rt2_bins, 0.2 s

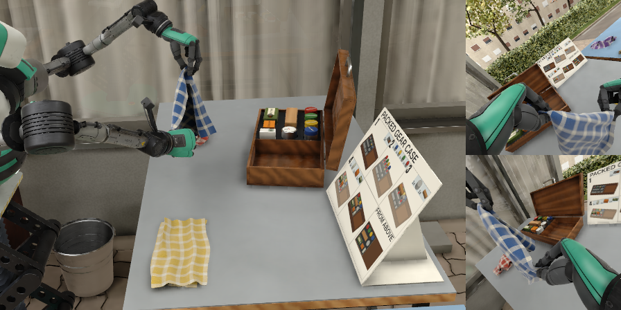R 525 119 1001, -19 83 -52, 98 22 -1, 0, tips 14 38 125, 23 48 125, 8 48 126, -10 43 56, -22 42 51. L 568 260 1155, 16 -21 -96, -93 30 -22, 0, tips 14 -39 125, 25 -48 125, 6 -49 125, -10 -43 56, -22 -42 51. Base. Camera 621 -1340 1702, 4 89 -46, 100 -5 -3

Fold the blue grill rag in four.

0 135 115 135 109 121 122 255 128 128 128 128 128 128 128 128 128 128 128 128 128 128 128 132 129 122 129 131 147 253 128 128 128 128 128 128 128 128 128 128 128 128 128 128 128 128 128 128
